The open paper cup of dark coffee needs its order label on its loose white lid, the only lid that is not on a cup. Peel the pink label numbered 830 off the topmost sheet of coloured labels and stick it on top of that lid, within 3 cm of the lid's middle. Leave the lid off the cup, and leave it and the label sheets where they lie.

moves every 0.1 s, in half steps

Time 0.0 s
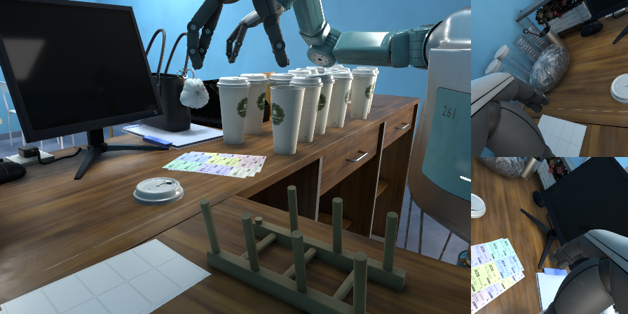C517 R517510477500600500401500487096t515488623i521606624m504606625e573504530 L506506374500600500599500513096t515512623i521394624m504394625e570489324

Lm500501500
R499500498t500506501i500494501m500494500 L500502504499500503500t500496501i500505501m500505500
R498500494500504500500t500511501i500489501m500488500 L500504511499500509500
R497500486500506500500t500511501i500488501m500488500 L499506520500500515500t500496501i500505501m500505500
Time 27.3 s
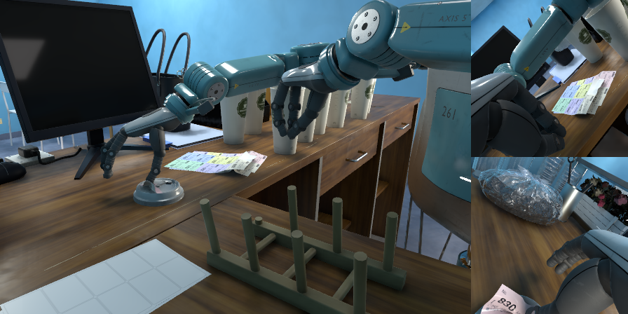C517 R458560406484596475403480487061t515520625i521596626m504596625e548512463 L528536396480594527556534425000t513461624i522453625m504451625e585501301

hold
hold
R500510500
hold
L497500499
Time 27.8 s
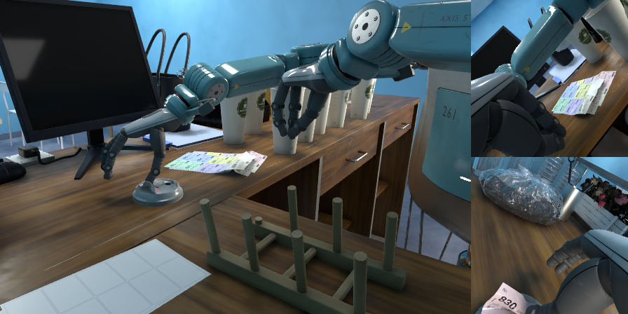C517 R458561406484596475403480487060t515521625i521596626m504596625e548513462 L528536396480594527556534425000t513461624i522453625m504451625e585501301

L486502493497500499500
L472506483497498497500
L451514470493494492500
L434522459490492491500
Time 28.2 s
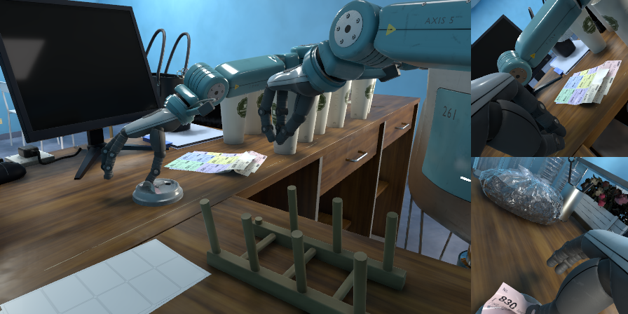C517 R458561406484596475403480487060t515521625i521596626m504596625e548513462 L521538392483596523559529425000t513461624i522453625m504451625e584500302

L423530457487490490500
L422538460487490488500
L423548464487490488500e470506538
L425554469487490490500
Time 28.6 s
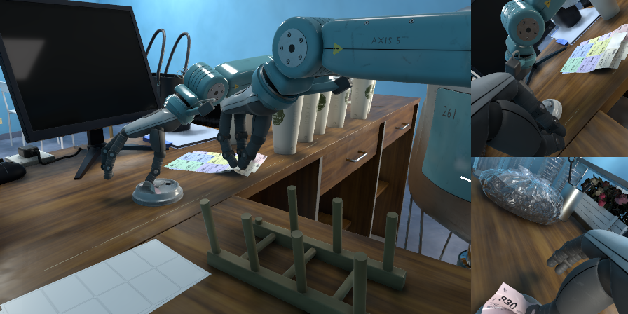C517 R458561406484596475403480487060t515521625i521596626m504596625e548513462 L505547383490599513566517427000t513461624i522452625m504451625e578502308

L433554477488490492500
L444552484489492494500
L459542488491494495500
L474530493494496496500
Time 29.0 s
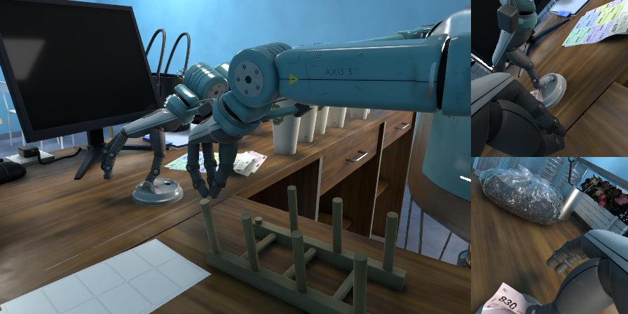C517 R458561406484596475403481487060t515521625i521596626m504596625e548513462 L495556380494600506570508429000t513461624i522452625m504451625e572506318

L486514497
Li500499500
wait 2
Lt503497499i501494502m500499500
Lt525486495i503469505m499485505
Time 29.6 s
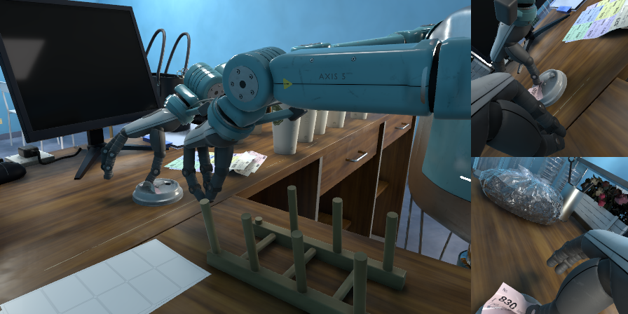C517 R458561406484596475403480487060t515521625i521596626m504596625e548513462 L493558379495600505571507430000t514461624i522452625m504451625e571507320

Lt543472484i507437497m498448507
Lt544460470i505417475m499422494
Lt523454460i502433468m501422477
Lt500460464m502446470
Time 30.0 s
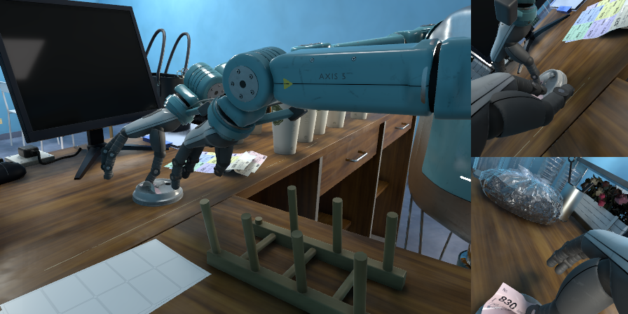C517 R458561406484596475403480487060t515521625i521596626m504596625e548513462 L493558379495600505571507430034t564422597i528370611m503374623e571507320

Lt493476478i499487487m502478484
Lt494488489m501490490
Lt497496497i500498497m500495495
L497506503t498498500m500496496
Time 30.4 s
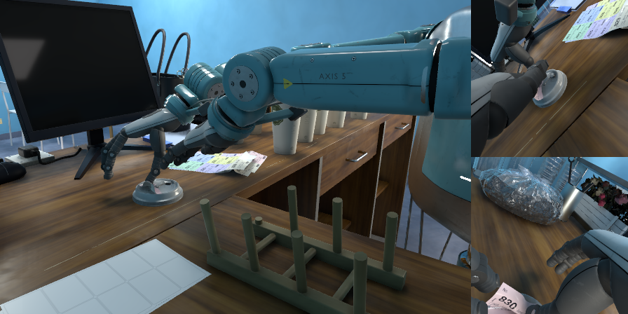C517 R458561406484596475403480487060t515521625i521596626m504596625e548513462 L493558379495600505571507430028t558397573i526359600m505348603e571507320

L495512509t498500502
L491520514t499500501
L487526516
L485530517t499499499
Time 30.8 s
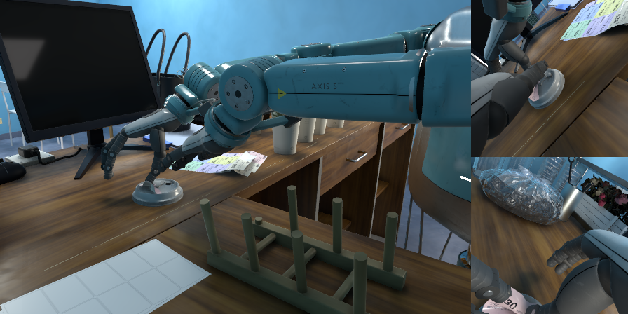C517 R458561406484596475403480487060t515521625i521596626m504596625e548513462 L492561381495600505571507430028t556396575i526359601m504347602e570509323

L486530514
L490528508
L493522503
L494518502t501501500
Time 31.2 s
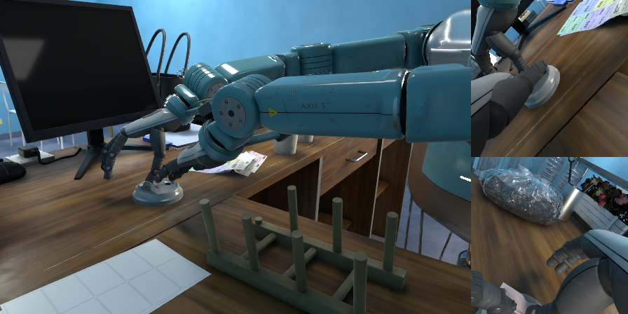C517 R458561406484596475403481487060t515521625i521596626m504596625e548513462 L490567384495600505571507430028t555396574i526359601m504347602e568512327

L496516501
L497512499t500500501
hold
hold
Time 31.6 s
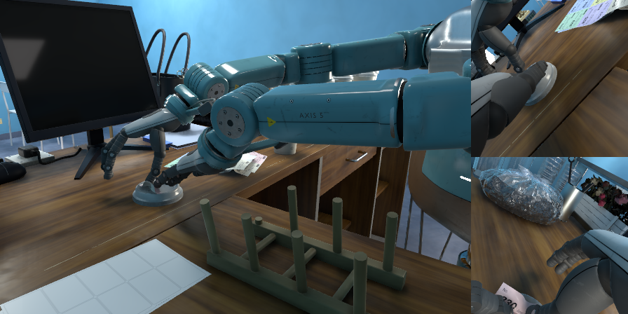C517 R458561406484596475403480487060t515521625i521596626m504596625e548513462 L489569384495600505571507430028t556396575i526359601m504347602e568514327

hold
L497498499
L496494500
L491494499
L488496498
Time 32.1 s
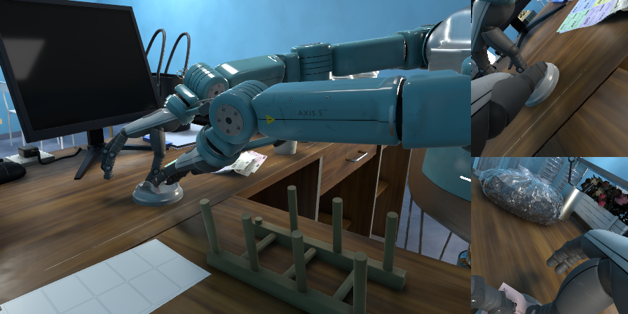C517 R458561406484596475403480487060t515521625i521596626m504596625e548513462 L488568384495600505571507430028t555396575i526359601m504347602e568513328

L486500497
L487502499
L486502497
L484502498
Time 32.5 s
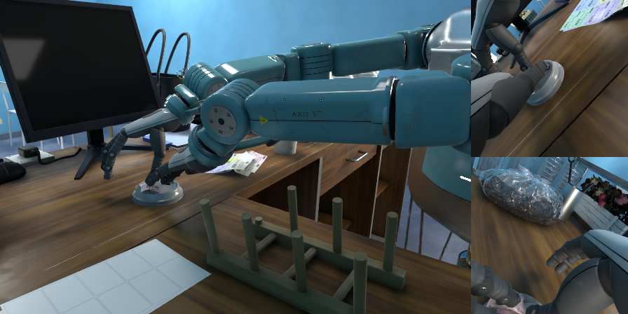C517 R458561406484596475403480487060t515521625i521596626m504596625e548513462 L486568383495600505571507430028t555396575i526359601m505347602e567514331

L487504499m499500500
L489504500
L493508498
L495512498
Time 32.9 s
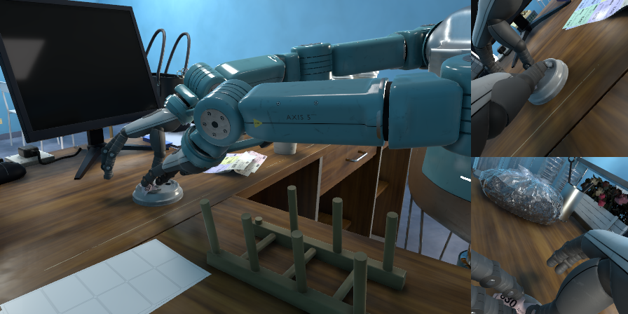C517 R458561406484596475403480487060t515521625i521596626m504596625e548513462 L484569383495600505571507430028t555396575i526359601m504346601e566515334

hold
hold
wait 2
Lm499501502
L497504499
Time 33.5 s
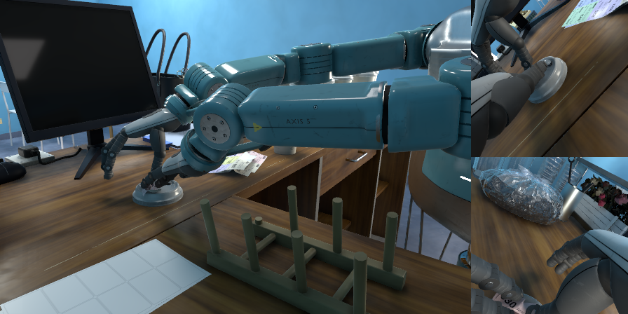C517 R458561406484596475403480487060t515521625i521596626m504596625e548513462 L483570383495600505571507430029t555396575i526359601m505346601e566515334

Lm498502502
hold
hold
Lm498502502
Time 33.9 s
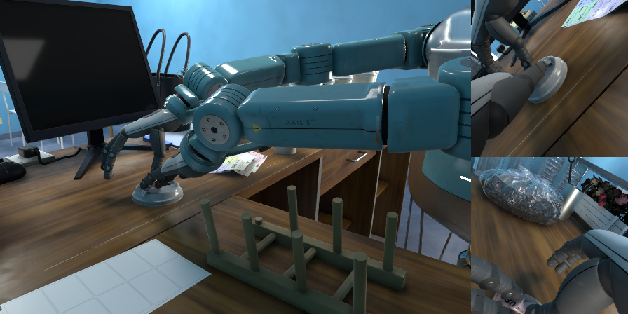C517 R458561406484596475403480487059t516522625i521596626m504596625e548513462 L483570383495600505571508430028t555396575i526359601m504346601e566515334

hold
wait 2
Lm499503502
L497502499m499503503
hold
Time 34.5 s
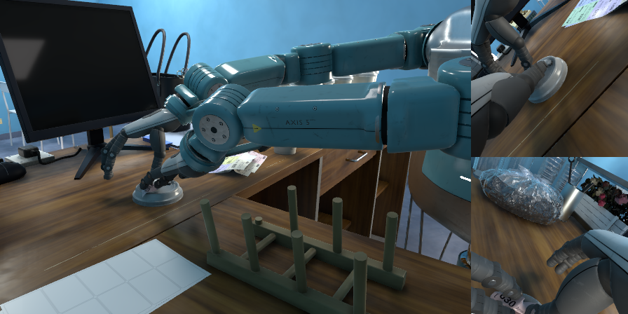C517 R458561406484596475403480487059t516522625i521596626m504596625e548513462 L483570383495600505571508430028t555396575i526359601m504347601e566515335

hold
R500506500 Lm499502503
R498500501
R498494501
R498488501
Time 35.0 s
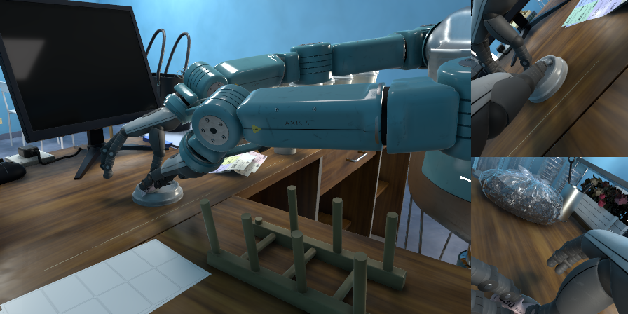C517 R458560406484596475403481487061t515520625i521596626m504596625e548512462 L483570383495600505571508430028t555396575i526359601m504347602e566515335

R499484503
R499482503 Lm500502502
R499486503
hold
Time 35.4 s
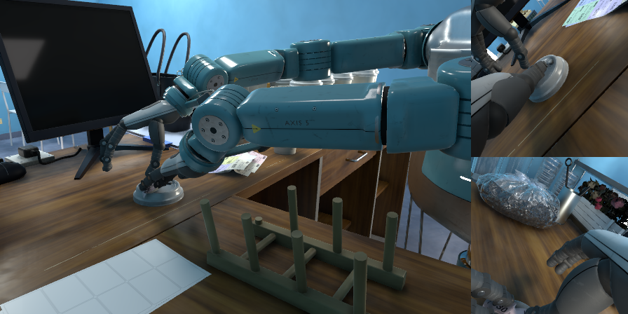C517 R457557406484596475403480487062t515519625i521596626m504596625e548510463 L483570383495600505571508430028t555396575i526359601m504347603e566515335

Lm500501501
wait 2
R500502506 Lm501501501
R502504516
R505510524
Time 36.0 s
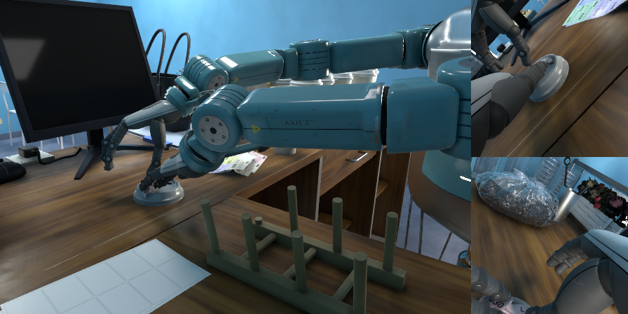C517 R458557408484596476403480487062t515519625i521596626m504596625e548511466 L483570383495600505571507430028t555396575i526359601m504347602e566515335

R507514523499500498500
R505516517 Lm501500501
R502516510
R500514504
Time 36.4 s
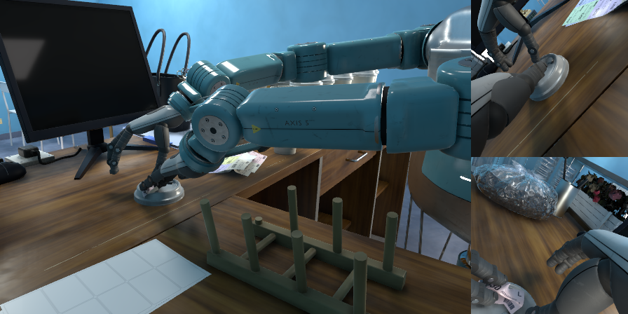C517 R458560412485596475403481487061t515519625i521596626m504596625e548512471 L483570383495600505571507430028t555396575i526359600m505346602e566515335

R500512500 Lm500501500
R500512500 L500496500
L500492500
L500486500m500501500e499484496
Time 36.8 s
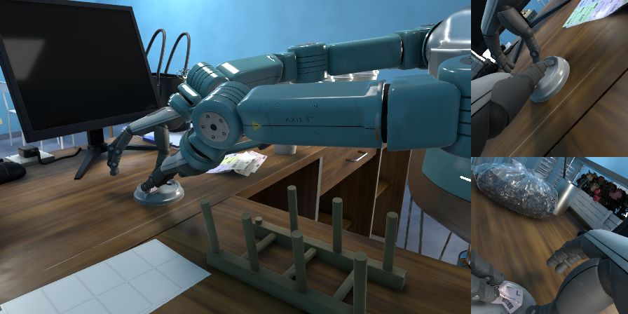C517 R458561412485596475403481487060t515521625i521596626m504596625e548512470 L483569383495600505571507430026t555396575i526359600m505350606e566515334

L499482498m500501500
L502478495m500496495
L507476491
L509476486
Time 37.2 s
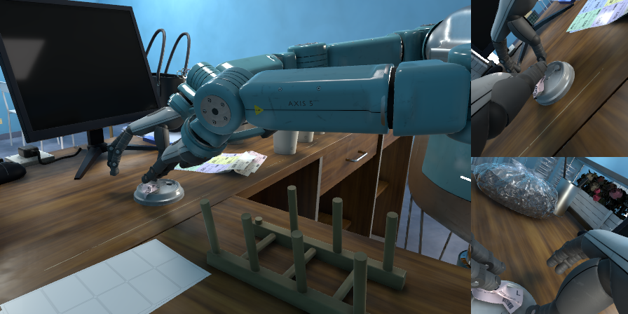C517 R458561412485596475403481487060t515521625i521596626m504596625e548512470 L484564382495600505571507430026t555396575i526359600m505350607e567511332

L512480480
L509484484
L503492492
Lm500501500
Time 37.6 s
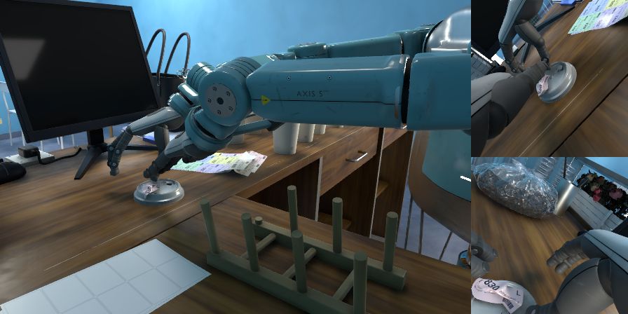C517 R459561412485596475403481487060t515521625i521596626m504596625e548512470 L486561379495600505571507430027t555396575i526359600m505350606e568510327

Lm500497496
L500502500
L504508505
L513518512
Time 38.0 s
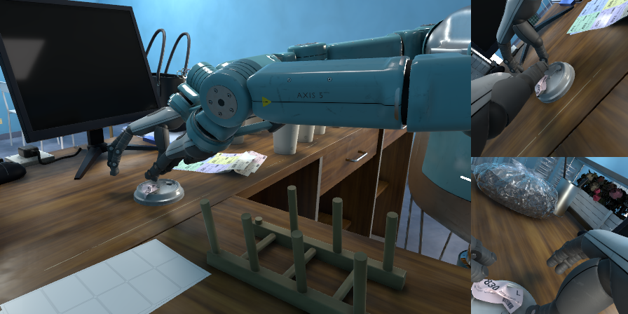C517 R459561412485596475403481487060t515521625i521596626m504596625e548512470 L486562379495600505571507430026t555396575i526359600m505350607e568510327

L515526516
L511530513
L506530509
L501528504
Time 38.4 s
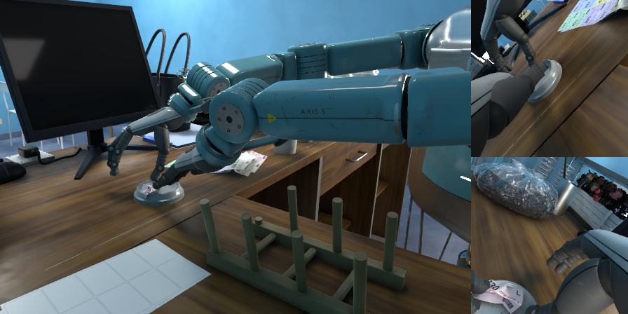C517 R459561412485596475403481487060t515521625i521596626m504596625e548512470 L489568382495600505571507430026t555396575i526359600m505350606e569513326

L501518502
L500508500m500501500
L498498501m500497495
L496486501m500500498
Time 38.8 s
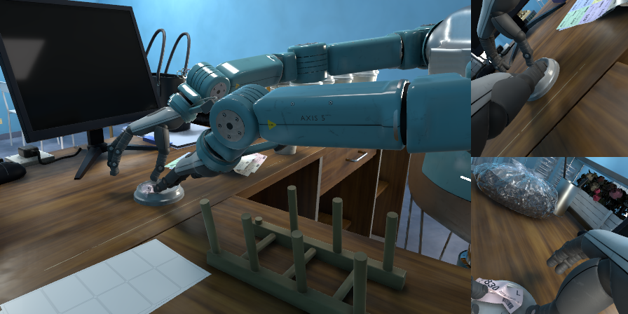C517 R459561412485596475403481487060t515521625i521596626m504596625e548512470 L489569382495600505571507430026t555396575i526359600m505351607e569514327

L490476506m500495492
L483476511m500496495
L481488512
L481506512m500501500
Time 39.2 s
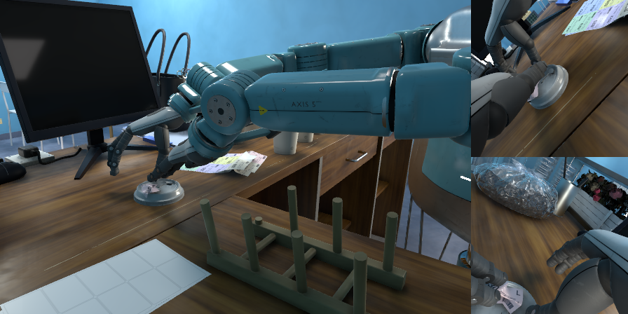C517 R459561412485596475403481487060t515521625i521596626m504596625e548512470 L486565384495600505571507430027t555396575i526359600m505349605e567512331

L488522507
L494528502m500501500
L498522501m500495494
L500516500m499495493
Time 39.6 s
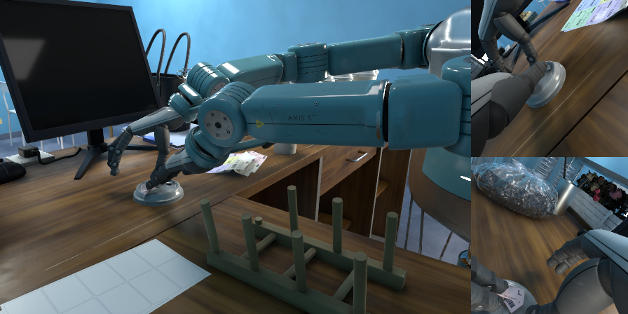C517 R459561412485596475403481487060t515521625i521596626m504596625e548512470 L485570385494600506571508430027t555396575i526359600m505350606e567515334

L498502501m499495493
L497484503m499496493
L494476507m499500498e493478509
L492480512m499499498
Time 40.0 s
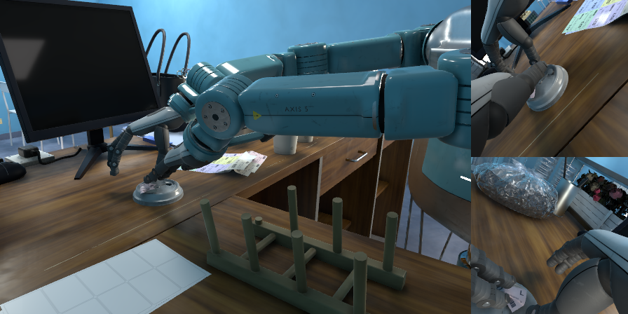C517 R458561412485596475403481487060t515521625i521596626m504596625e548512470 L484567386495600505571507430027t555396575i526359600m504349605e566513335

L491494514m500501500
L493510516m500501500
L495520509m501496495
L497524503
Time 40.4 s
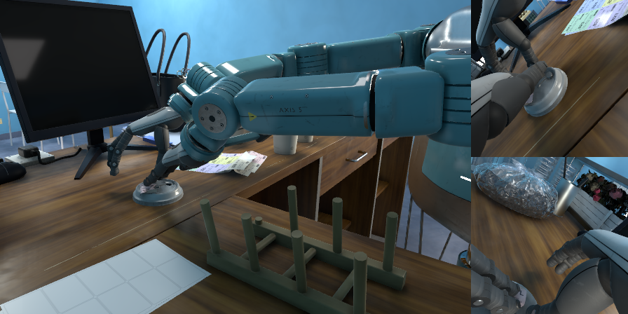C517 R458561412485596475403481487060t515521625i521596626m504596625e548512470 L483568389495600505571507430026t555396575i526359600m505351608e565513339

L497518499m500494493
Lm500495494
L500498500m499499498
L500488500m499499497
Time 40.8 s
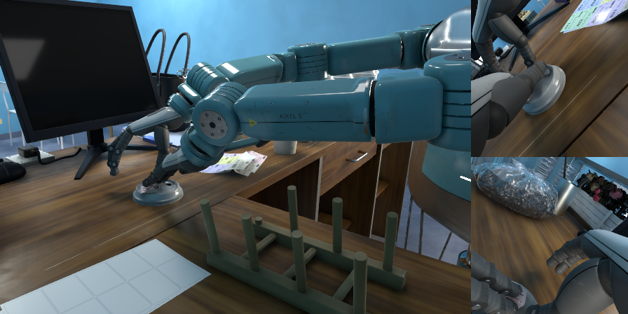C517 R458561412485596475403481487060t515521625i521596626m504596625e548512470 L483569389495600505571507430027t555396575i526359600m504350606e565514339

L502478495m500499498
L506472489m500496495
L510468477m500496495
L516470464
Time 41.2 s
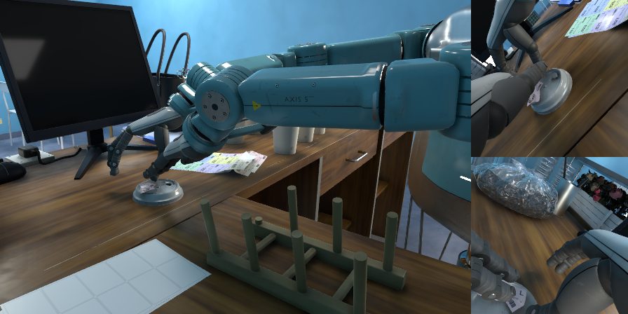C517 R458561412485596475403481487060t515521625i521596626m504596625e548512470 L484563385495600505571507430027t555396575i526359600m504349606e566511334

L515478466m500501500
L509490484
Lm500496495
Lm500494493
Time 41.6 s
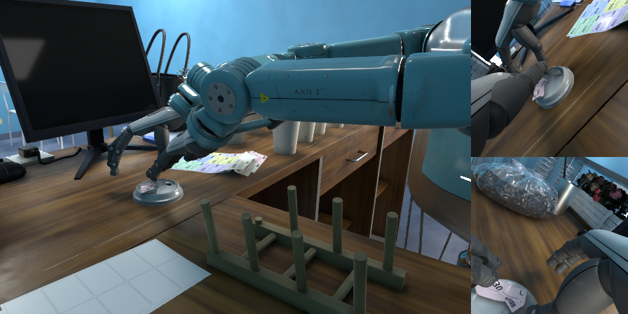C517 R458561412485596475403481487060t515521625i521596626m504596625e548512470 L486561382495600505571507430025t555396575i526359600m504352609e567510328

hold
R499502498 L499494498
R500492500 L503486497m500501500
R500476500 L506472493
